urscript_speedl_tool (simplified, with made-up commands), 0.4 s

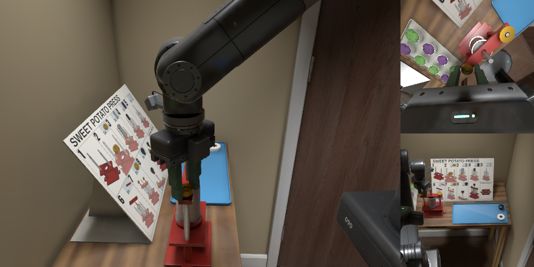R -27 303 411, 0 100 0, 67 0 74, 34. Base. Camera 498, 0 43 91, 100 0 0

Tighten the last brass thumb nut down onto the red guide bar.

speedl(in_tool([0.000, 0.000, 0.001, 0.00, 0.00, -0.40]), a=5)
rq_move(190)
set_base([0.000, 0.000, 0.000])
